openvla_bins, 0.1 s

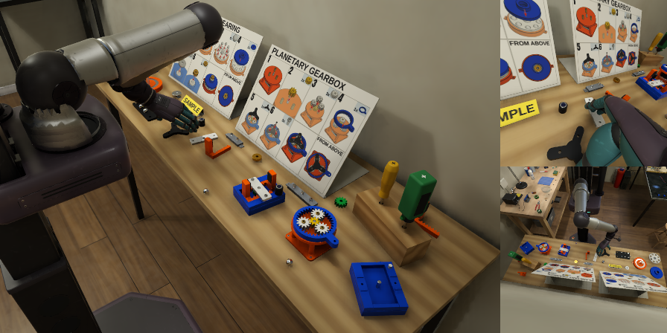R -235 -149 1288, 9 47 88, 97 15 -18, 96, tips 15 -18 120, 21 109 123, 4 111 123, -12 112 118, -28 109 99. Base. Camera 762, 0 -77 -64

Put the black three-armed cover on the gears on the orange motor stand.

128 128 128 128 128 128 255 128 128 128 128 128 128 128 128 128 128 128 128 128 128 128 128 128 128
